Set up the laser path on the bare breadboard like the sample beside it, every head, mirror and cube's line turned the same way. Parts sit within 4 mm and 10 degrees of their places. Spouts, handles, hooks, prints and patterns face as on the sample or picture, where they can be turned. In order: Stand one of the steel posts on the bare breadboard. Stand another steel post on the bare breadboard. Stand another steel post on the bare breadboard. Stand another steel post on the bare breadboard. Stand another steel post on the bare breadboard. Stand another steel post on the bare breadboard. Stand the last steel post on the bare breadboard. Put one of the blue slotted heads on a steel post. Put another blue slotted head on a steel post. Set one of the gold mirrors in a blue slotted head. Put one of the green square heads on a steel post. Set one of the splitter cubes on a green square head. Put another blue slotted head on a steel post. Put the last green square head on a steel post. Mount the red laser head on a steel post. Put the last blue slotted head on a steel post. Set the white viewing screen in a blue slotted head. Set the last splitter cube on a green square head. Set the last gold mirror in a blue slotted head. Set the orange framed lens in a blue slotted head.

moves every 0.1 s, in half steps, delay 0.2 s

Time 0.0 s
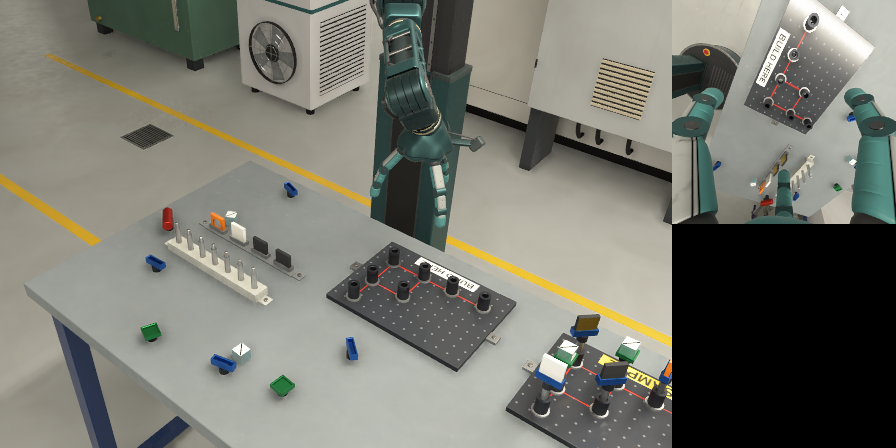C537 R546680512500600500434500425148t500416653i573542653m427542653e536602561

hold
R500494500
R500480500e500480500
R500464500e500462500
R500452500e500452500
R500456502e500454500
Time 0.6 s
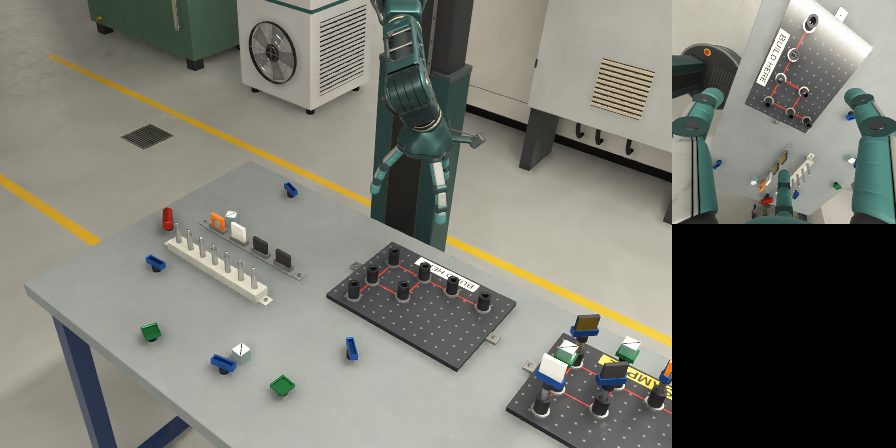C537 R546675511500600500434500425148t500416653i573542653m427542653e536597561

R500466502e500468502
R500484502
hold
hold
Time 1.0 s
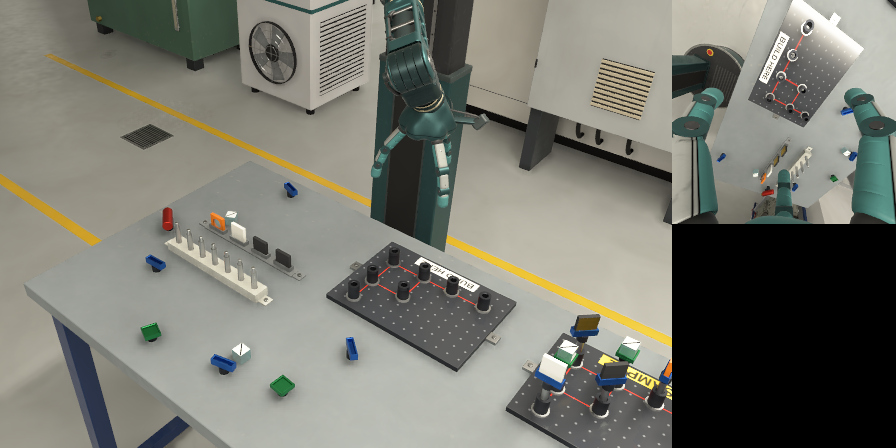C537 R546668512500600500434500425148t500416653i573542653m427542653e536590561

hold
hold
hold
R502500498498498500500
R507502495496492499500
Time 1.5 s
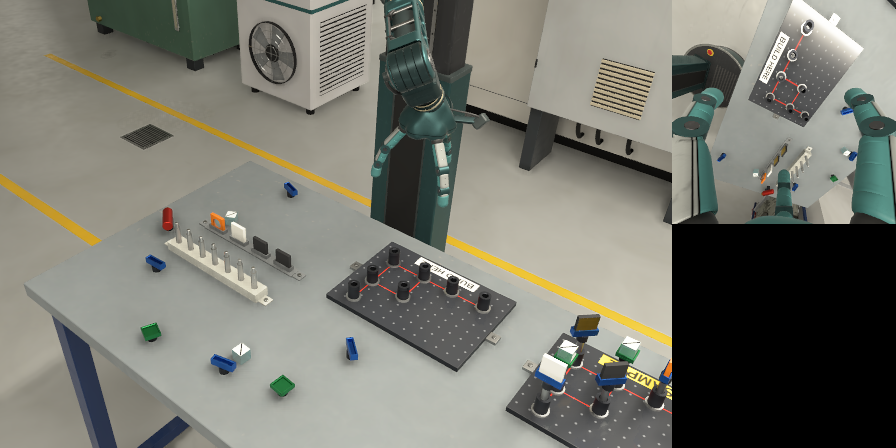C537 R546668512500600500434500424148t500416653i573542653m427542653e536590561

R512502488492484500500
R522504482487476502500
R531506478484468501500
R540506475480458500500
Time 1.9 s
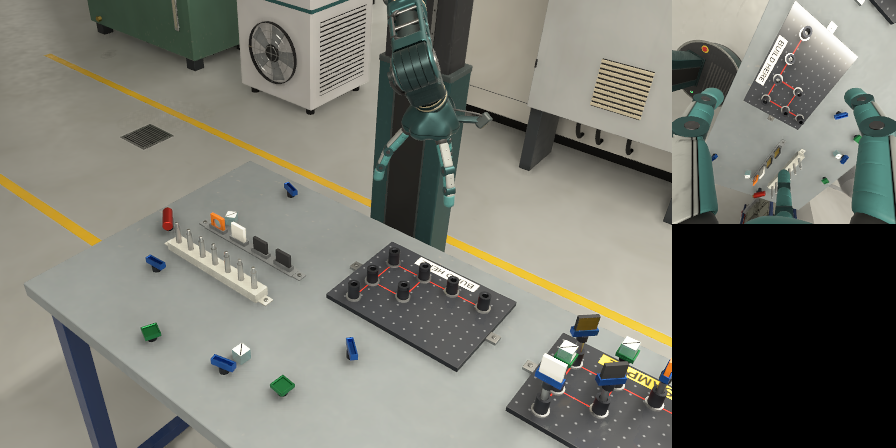C537 R548669509500600494443495418148t500416653i573542653m427542653e538591561

R549504471477448502500
R559500471477440502500
R568502475477434502500
R576500476475428501500e551530510
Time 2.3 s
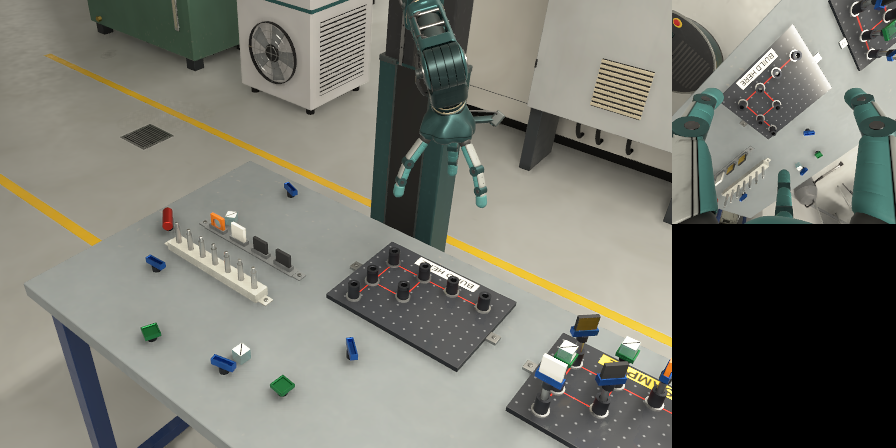C537 R559670503505598480476482405148t500416653i573542653m427542653e546595562

R583498484477422504500e555530513
R589496493478416506500e556530515
R591496504482414507500e557526519
R591494514486412509500e557528521
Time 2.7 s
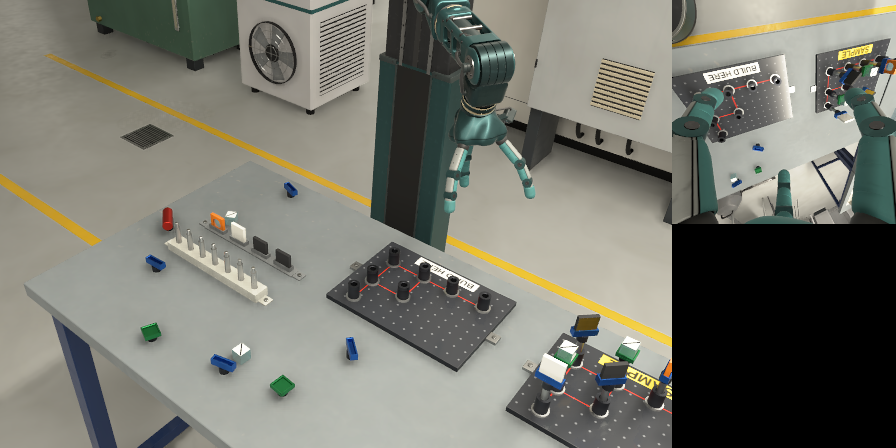C537 R576669499517594470530466411148t500416653i573542653m427542653e557601565

R587494523489412512500e556528527
R581494532491412515500
R574494539495416517500
R565494543498420520500
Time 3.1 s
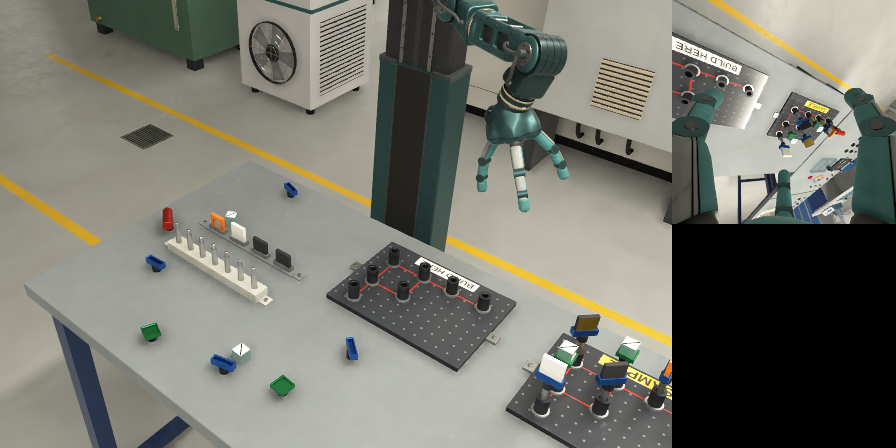C537 R594668504527593477579465450148t500416653i573542653m427542653e568607570

R554492545500424522500
R542492547502430523500
R534490545504438523500
R526490542504446523500
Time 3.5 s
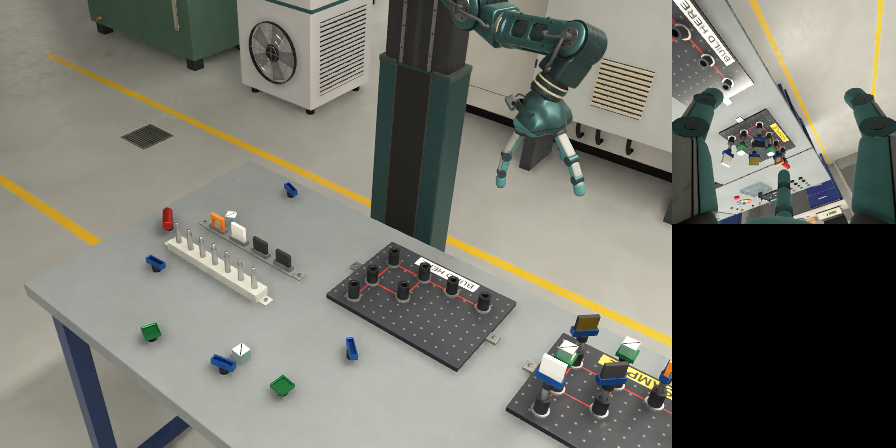C537 R606667514521597490598479501148t500416653i573542653m427542653e578612577

R521490539504452521500
R514490533504460519500
R509490526503468517500
R506492520503476515500
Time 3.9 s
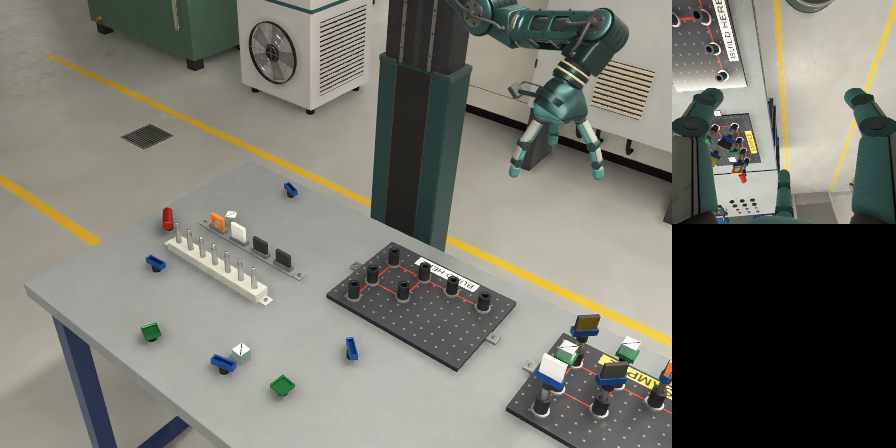C537 R610665522508600498593493535148t500416653i573542653m427542653e584616583

R505496515502482511500
R502496509
hold
R500498500500500500500
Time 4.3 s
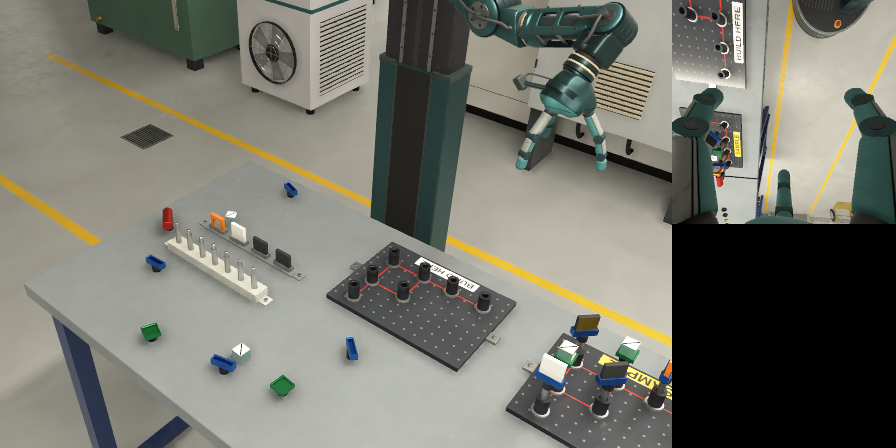C537 R611664526500600500588500547148t500416653i573542653m427542653e586617585

R498500500
hold
B500500501
B500500507
B501500519
R502500500 B503500534
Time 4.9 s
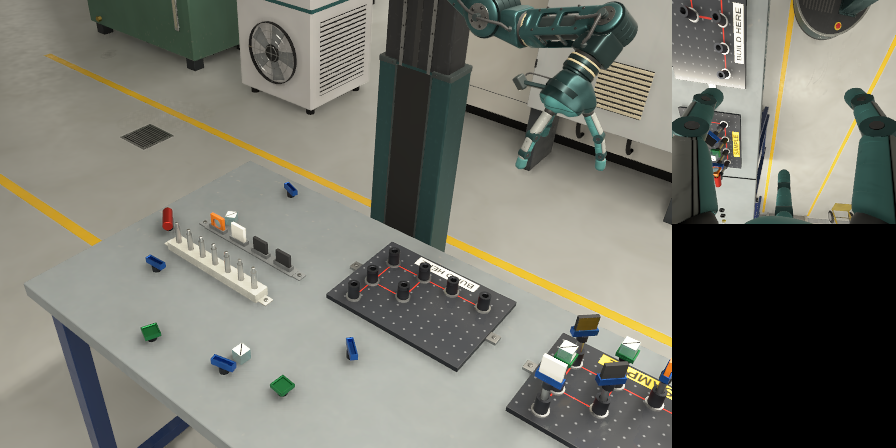C537 R611663526500600500588500548148t500416653i573542653m427542653e587617585

R504500501 B504500548
R504500501 B504500559
B504500568
R502500502500498500500 B505500573
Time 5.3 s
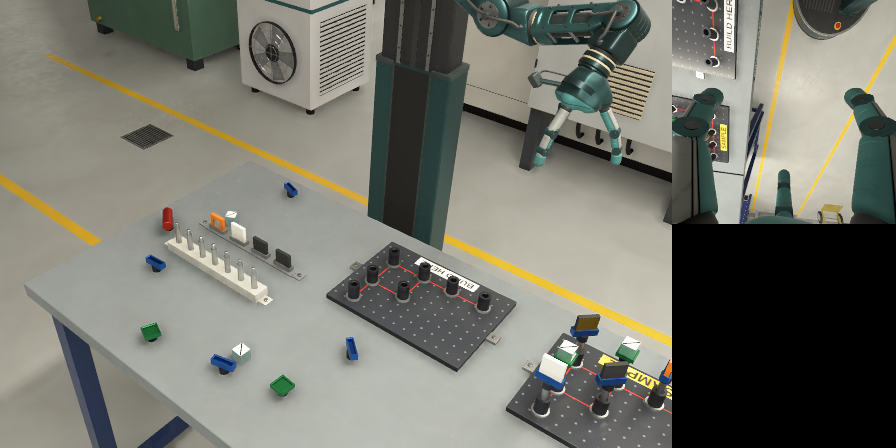C537 R625663532500600500582500557148t500416653i573542653m427542653e595617589

B505500576
R500500502 B505500577
B505500575
B505500569
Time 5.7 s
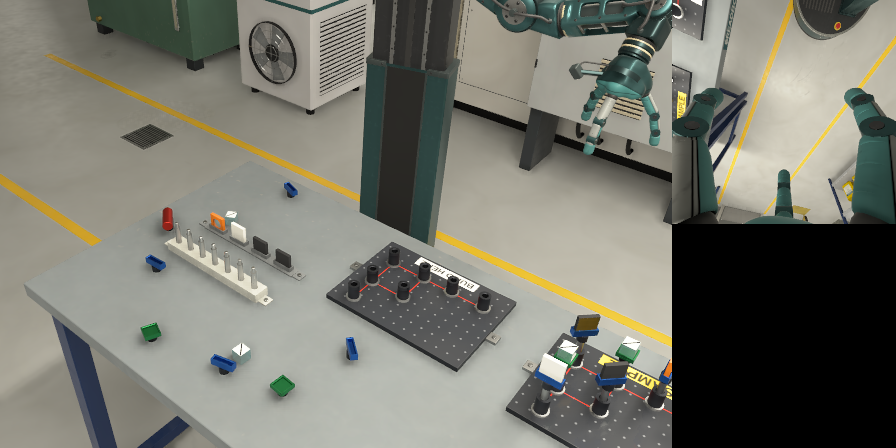C537 R650664549500600500568500574148t500416653i573542653m427542653e609617599

B505500561
B504500551
R498498498 B503500540
B502500526
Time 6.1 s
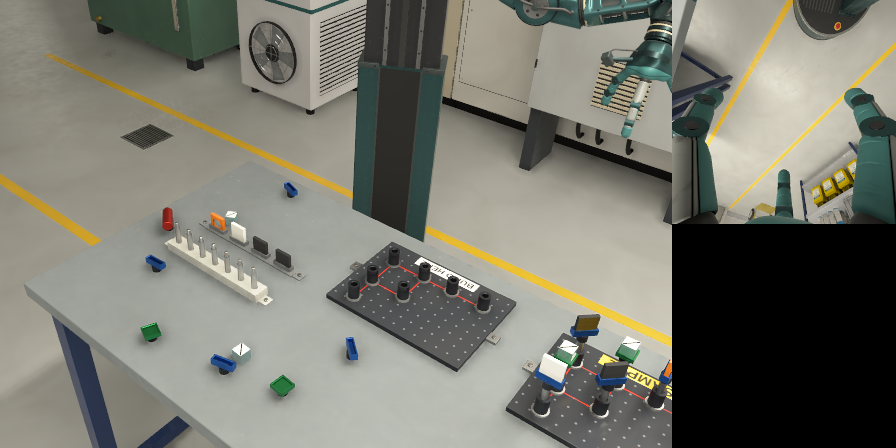C537 R669664569500600500552500585148t500416653i573542653m427542653e618617609

R498498498500502500500 B501500511
R496500497 B506500502
B518500499
B532500499
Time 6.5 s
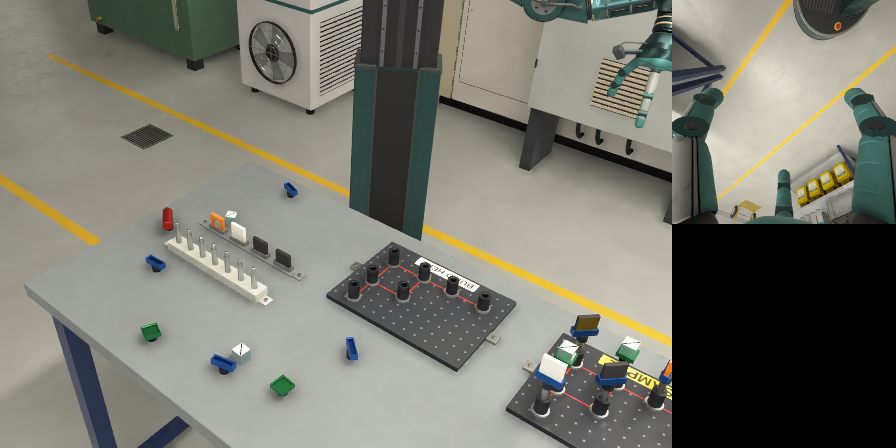C537 R674663576500600500547500588148t500416653i573542653m427542653e620617611

B545500500
B555500500
B561500500
B564500500
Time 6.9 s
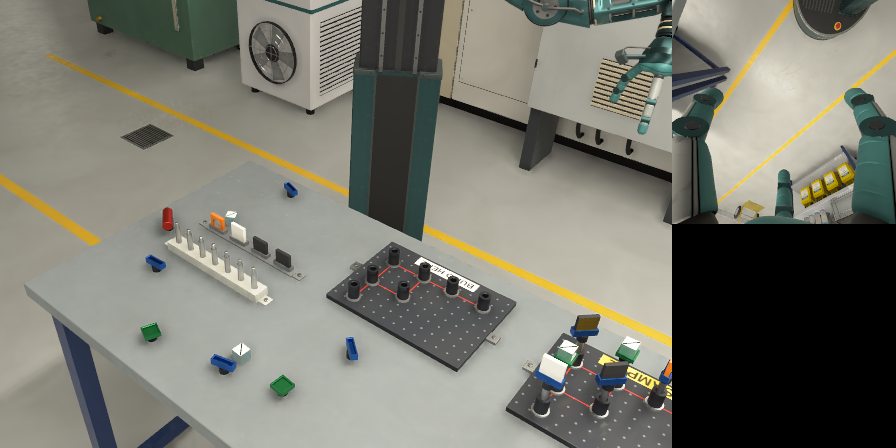C537 R672663562500600499548501588148t500416653i573542653m427542653e618617594

B563500501
B559500501
B551500500
B541500500
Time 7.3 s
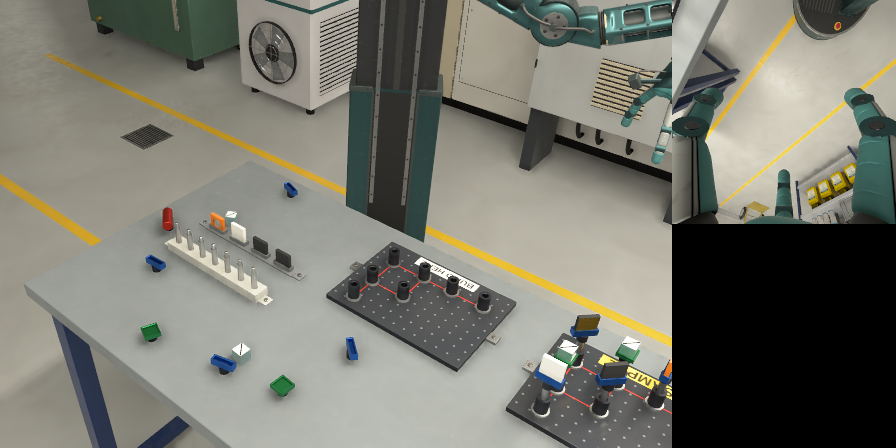C537 R668664534500600500548500588148t500416653i573542653m427542653e614617568

B528500500
B514500500
B504500495
B500500484
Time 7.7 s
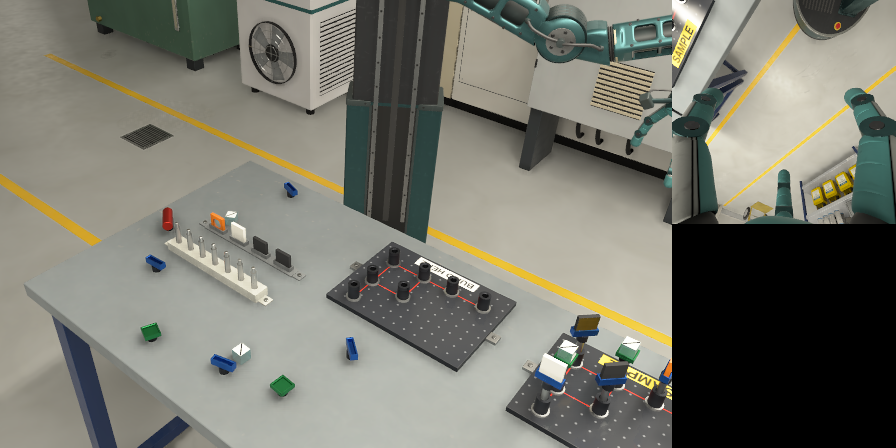C537 R666664518500600501547499588148t500416653i573542653m427542653e612617555

B501500469
R497500495 B503500455
B505500444
B505500435
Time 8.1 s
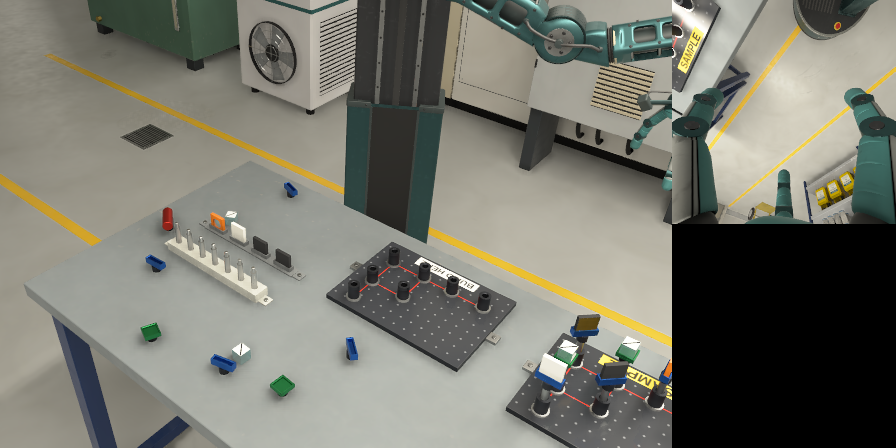C537 R661663513500600499552501585148t500416653i573542653m427542653e609617549

R496500497 B505500428
B505500424
B506500423
R500498502 B506500425
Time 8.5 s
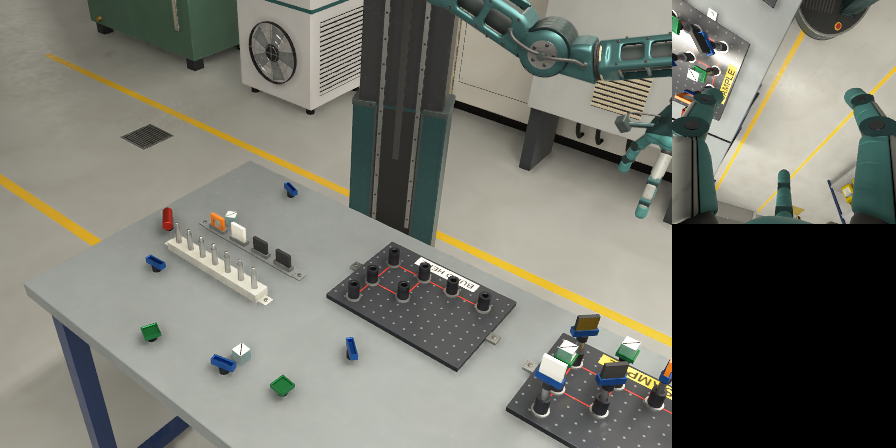C537 R641664487500600500568500573148t500416653i573542653m427542653e596617534

B505500429
B505500436
B504500445
B503500457
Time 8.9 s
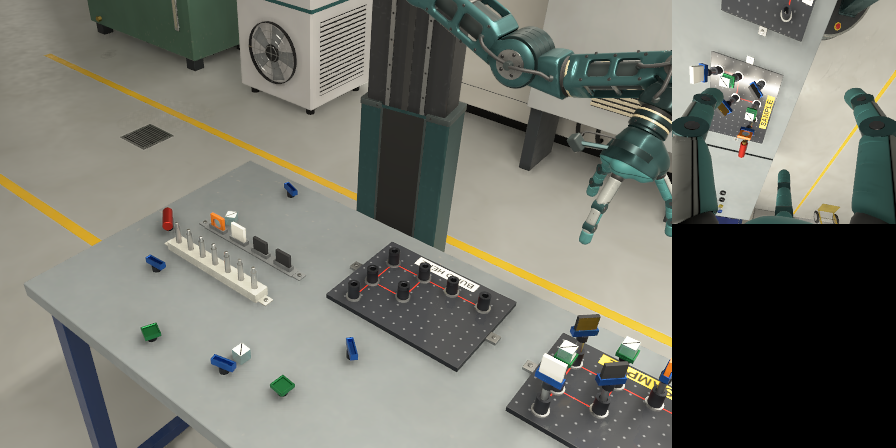C537 R614663467500600500582500557148t500416653i573542653m427542653e581617522

R503498505 B502500470
B501500485
R506500503
hold
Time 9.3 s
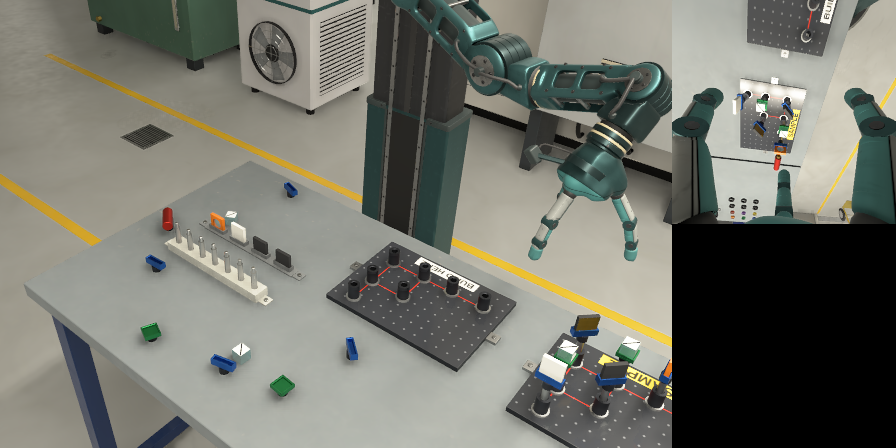C537 R598663458500600500588500547148t500416653i573542653m427542653e573617518

hold
hold
R498500500
hold
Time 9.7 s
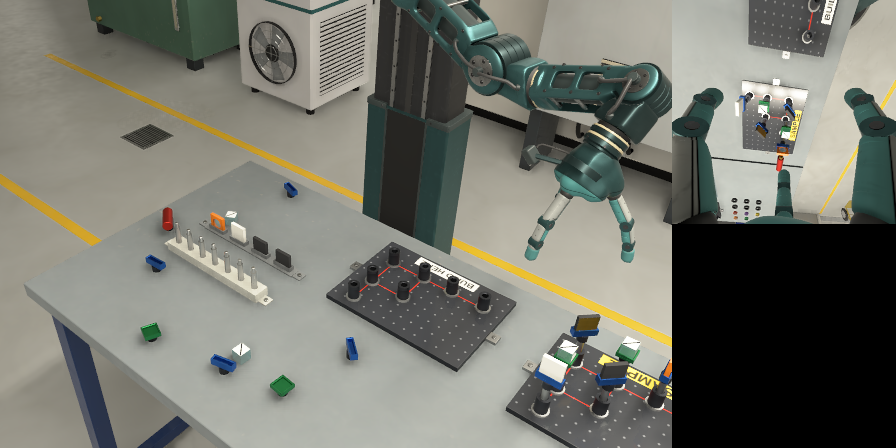C537 R599663459500600500588500547148t500416653i573542653m427542653e574617518

hold
hold
R487504504t500503500i497498500m503498500
R472510509498498500500t500509500i492496500m508496500
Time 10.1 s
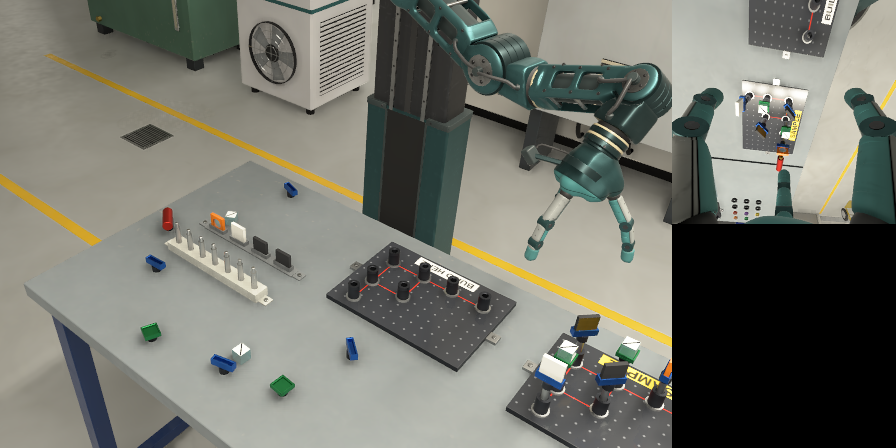C537 R598664459500600500588500547148t500416653i573542653m427542653e574617518

R447520510496496499500t500512500i490494500m510494500
R426524512494494499500t500510500i491495500m509495500
R409530519494494499500t500507500i491495500m509495500
R401532526496494501500t500505500i491495500m509495500
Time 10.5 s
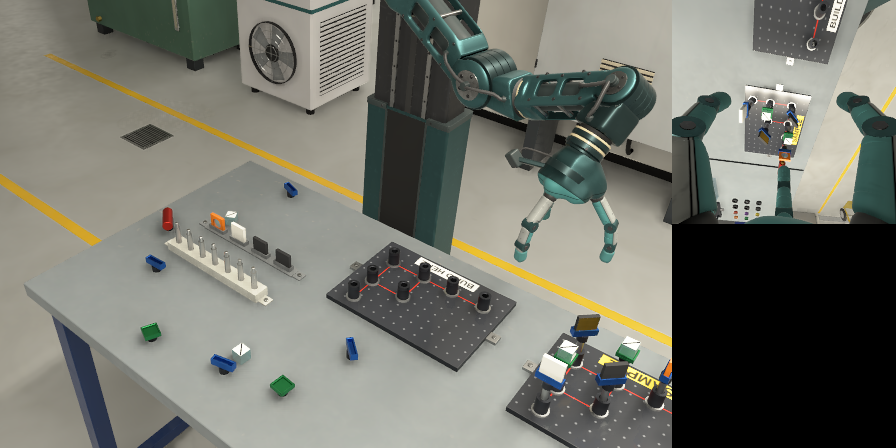C537 R589667460501600497587501550128t500428653i562536653m438536653e567629522

R400532531t500505500i491495500m509495500
R402532534t500506500i491495500m509495500
R403534538504500503500t500507500i490494500m510494500
R403534540t500508500i490494500m510494500
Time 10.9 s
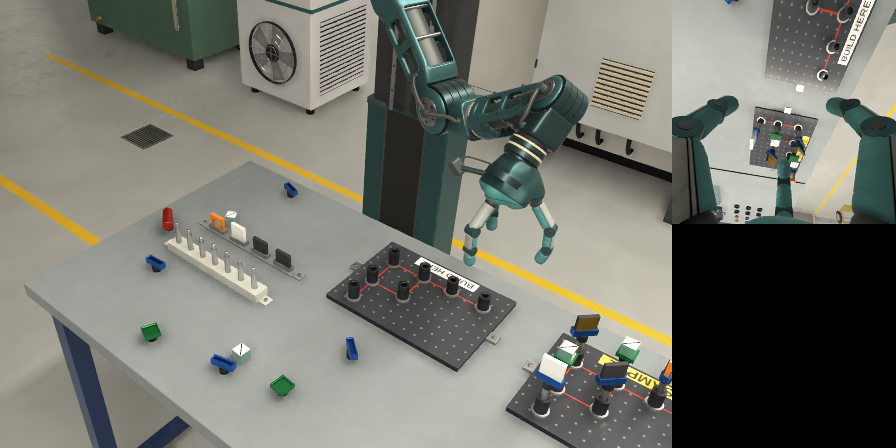C537 R568674466501600495585502552107t500435653i552530653m448530653e554645530

R404534542506502501500t500508500i490494500m510494500
R406534545506502499500t500508500i490494500m510494500
R406534543t500508500i490494500m510494500
R405534538504500501500t500508500i489494500m511494500
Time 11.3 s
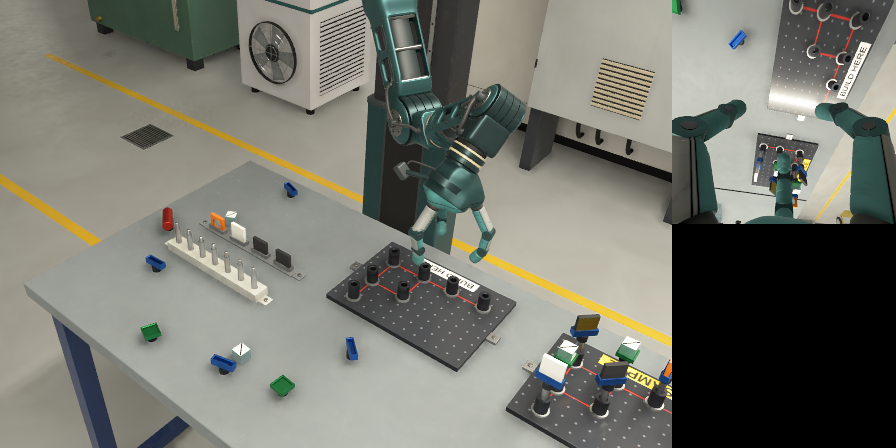C537 R547681475500600499586500551082t500445653i540523653m460523653e541655539

R401534536t500511500i489494500m511494500
R399534535t500512500i489494500m511494500
R401534536500498502500t500512500i489493500m511493500
R402534534t500513500i495497500m505497500
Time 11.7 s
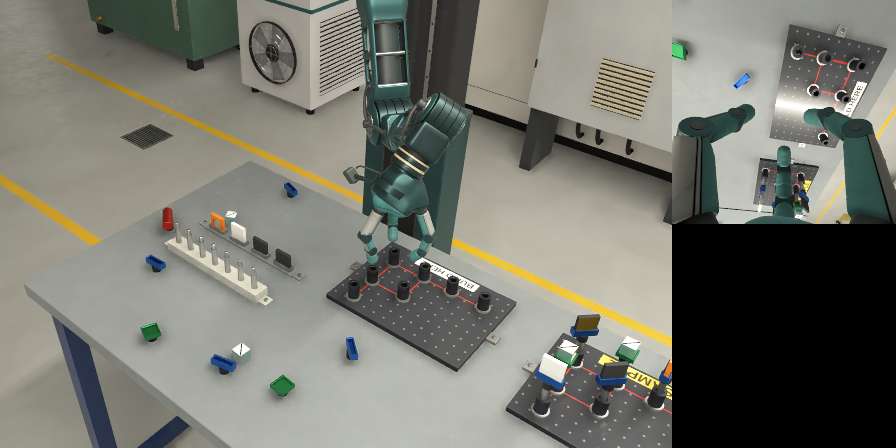C537 R527688483501600500586499551055t500457653i528516653m472516653e531661549

R402534534500498502500t500513499i494497499m506497499
R401534536500498500500t500513499
R401534536t500503499i494496498m506496498
R400534533500498502500t500508496i485491493m515491493
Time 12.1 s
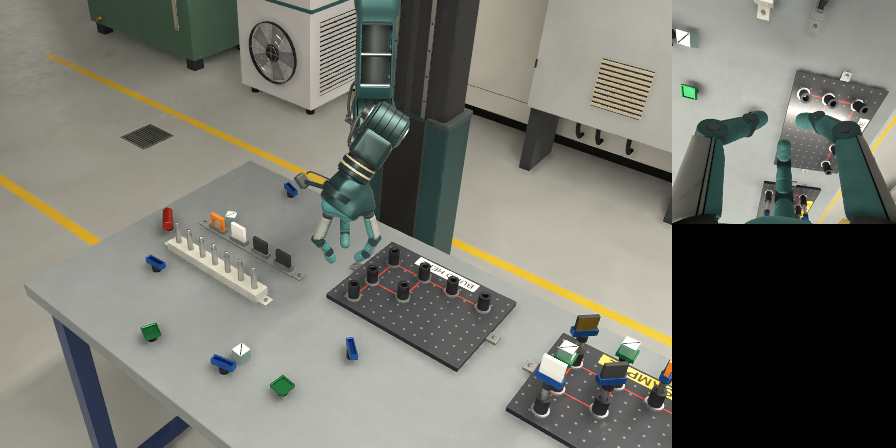C537 R506695490501600500585499553032t500473652i520512652m480512652e525664559

R402534534t500503500i500500501m500500501
R404534534500498502500t500505499i497498498m503498498
R406532533t500510497i491495495m509495495
R413530530500498502500t500500502i504503502m496503502
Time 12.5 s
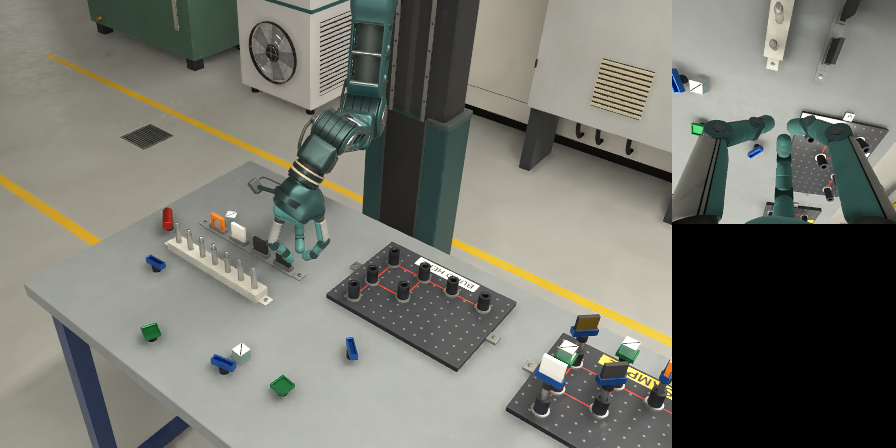C537 R485703497500600500584499554019t500479651i514508651m486508651e521665565

R428526525t500499501i501500501m499500501
R445522520t500495503i510506505m490506505
R465516512
R480512506
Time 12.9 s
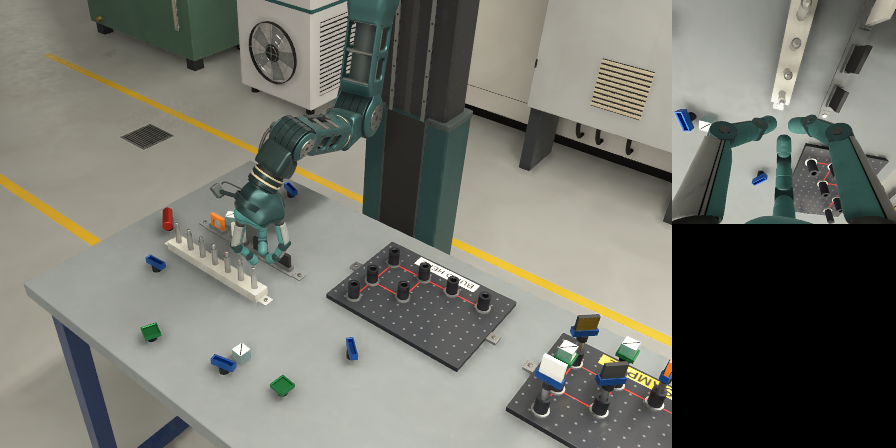C537 R469708502500600500584500555018t500480652i514508651m486508651e518665566

R491508502500498500500
R498506502
R500504500
hold
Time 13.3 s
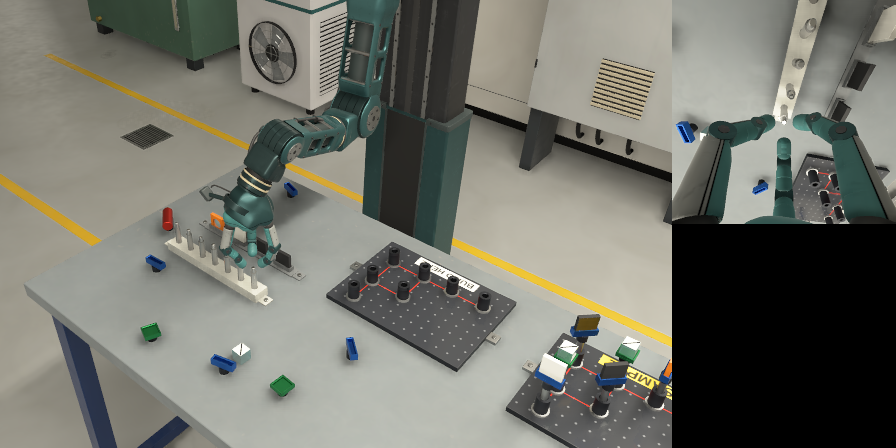C537 R467710503500600500583500555026t500479652i518511653m482511653e517665566

hold
hold
R502512500
R502524500
R502534500
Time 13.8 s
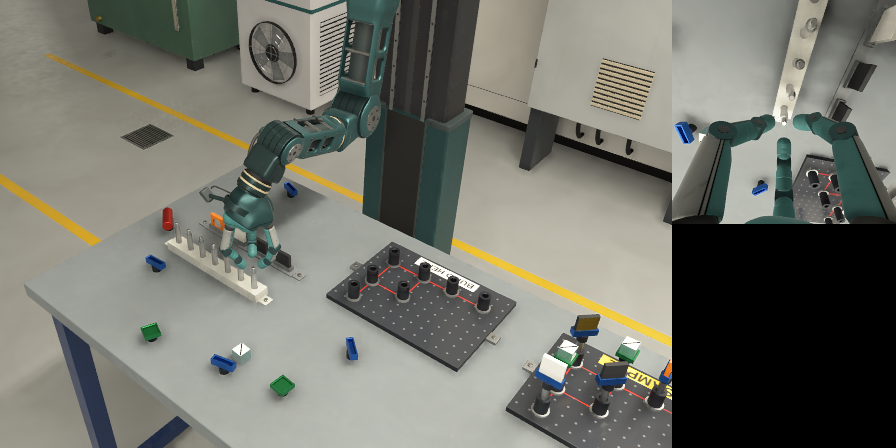C537 R467711503500600500583500555026t500479652i518511653m482511653e518665567

R502538500
R502534500
R502524500
R500512500
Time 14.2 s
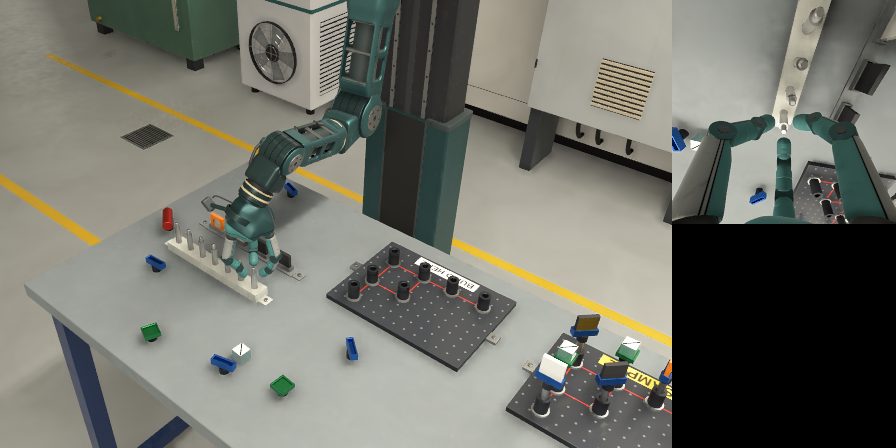C537 R467718503500600501583500555026t500479652i518511653m482511653e518665567

hold
R500500502
hold
R500500500t500503500i497498500m503498500
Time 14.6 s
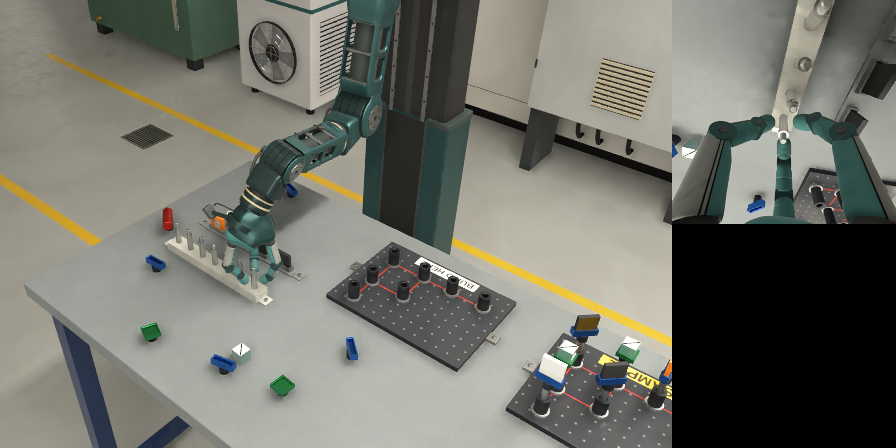C537 R467720503500600500583500555026t500479652i518511653m482511653e518665567

Rt500505500i495497500m505497500
Rt500505500
Rt500505500i495497500m505497500
Rt500505500i495497500m505497500
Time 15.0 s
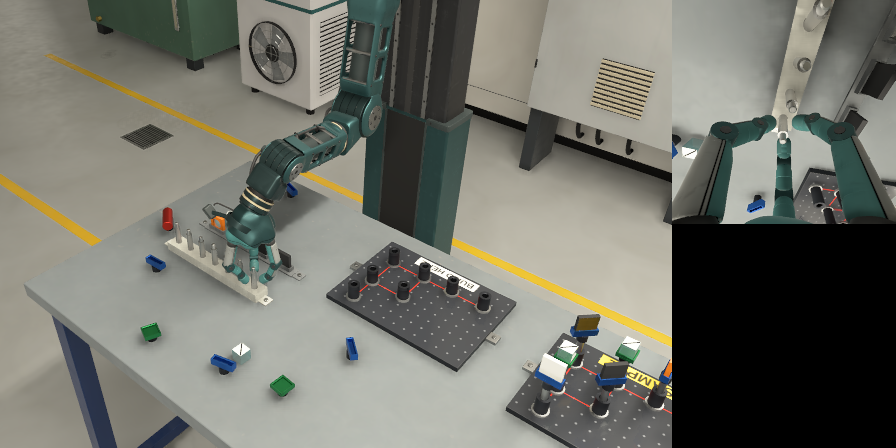C537 R467720503500600500583500555019t500482652i515509653m485509653e518665567

Rt500505500i495497500m505497500
Rt500505500i495497500m505497500
Rt500505497i493496496m507496496
Rt500513492i482490488m518490488
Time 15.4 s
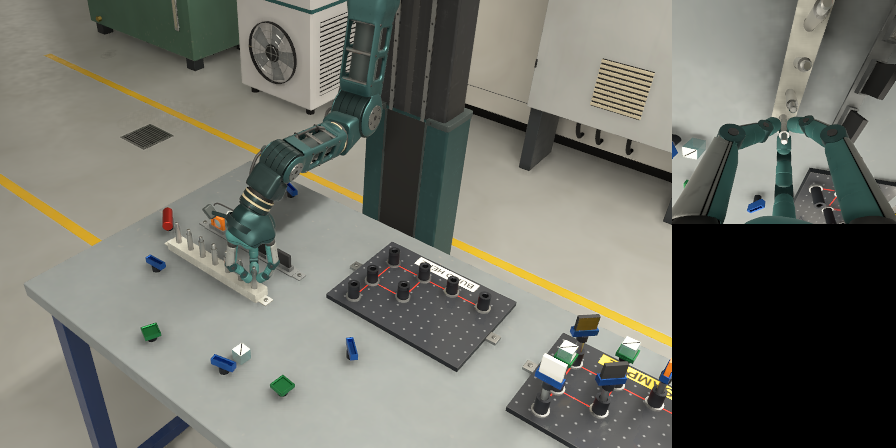C537 R467720503500600500583500555009t500487653i511506654m489507654e518665567

Rt500521486i473484478m528484478
R500498500t500523485i471483476m529483476
R500486500t500522486
R500472500
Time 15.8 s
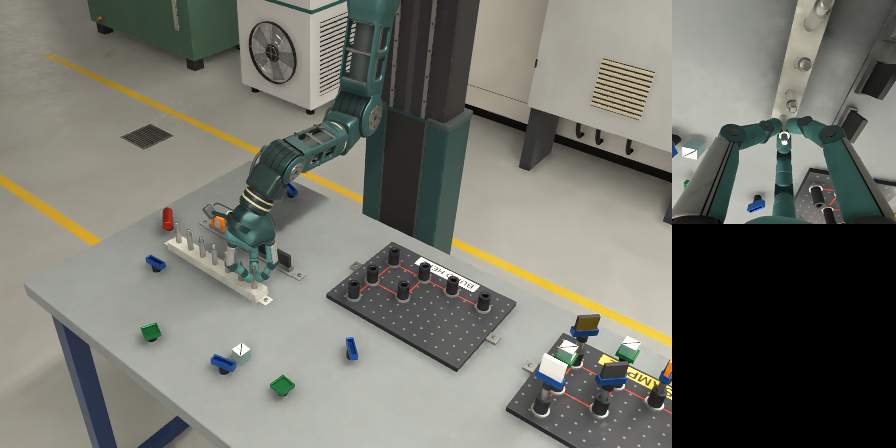C537 R467720503500600500583500555006t500489652i510506652m490506652e518665567

R502454500
R506442499
R523448496
R544466494500500500500
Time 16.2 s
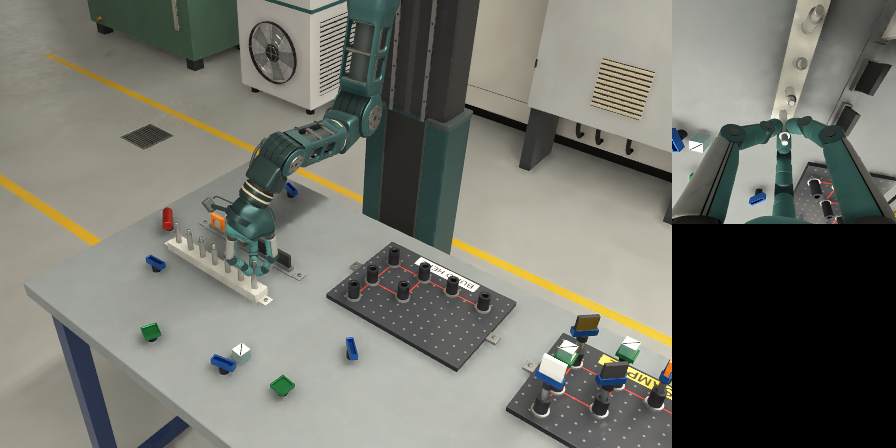C537 R467713503500600500583500555005t500489651i510506652m490506652e518665567

R571482491
R592492489
R605496486
R609496487
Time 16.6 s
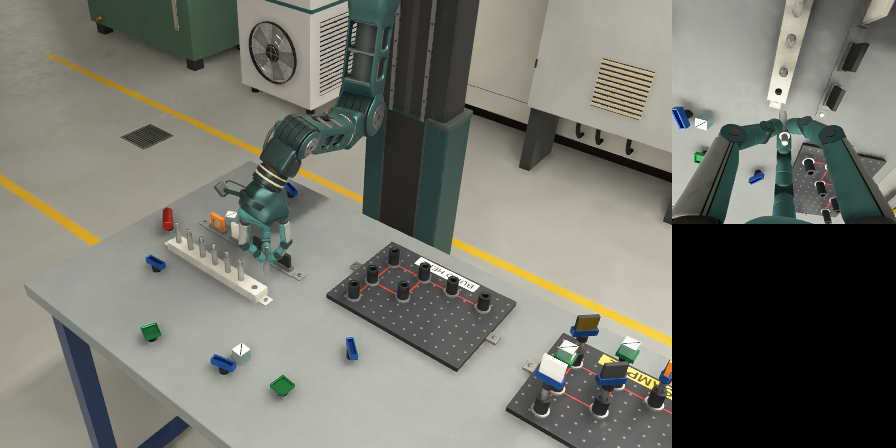C537 R478707502500600500583500555005t500489651i510506652m490506652e522665570

R607496486
R606498488
R607498486
R607498486
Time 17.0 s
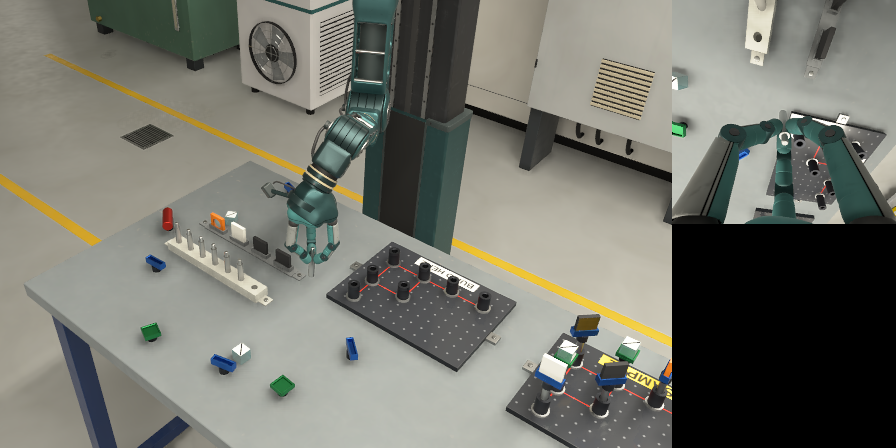C537 R501706499499600500583501555005t500489651i510506652m490506652e525666572

R607498486500498498500
R607498486
R607500486
R607500484
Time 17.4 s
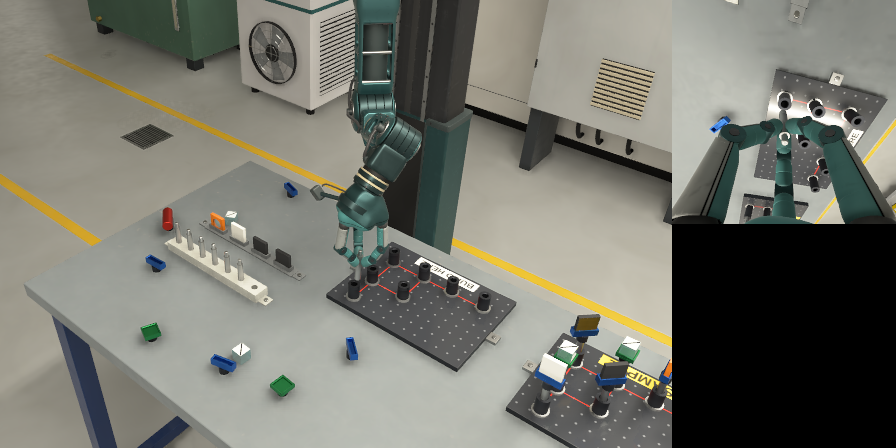C537 R524706497499600500583501556005t500489651i510506652m490506652e528665569

R607500486
R607500486
R607500486
R605500486
